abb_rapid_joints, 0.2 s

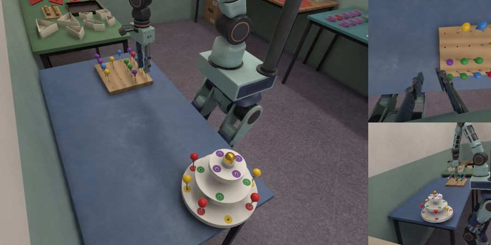R joints 10 19 -31 130 19 34 -68, 312 -221 155, 1 0 -100, 21 -98 1, 40. Torso joints 382. Base. Camera 648 637 701, -40 -59 -70, -86 51 7
MoveAbsJ [10.1,19.4,-31.4,130.4,19.0,33.6,-68.0], vmax, fine, tool0;
g_MoveTo 40.2;
Set_torso [381.8];
Set_base [0.0,0.0,0.0];

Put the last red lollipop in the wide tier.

MoveAbsJ [18.3,23.6,-30.5,124.9,20.3,35.9,-75.4], vmax, fine, tool0;
Set_base [-0.1,0.0,0.0];
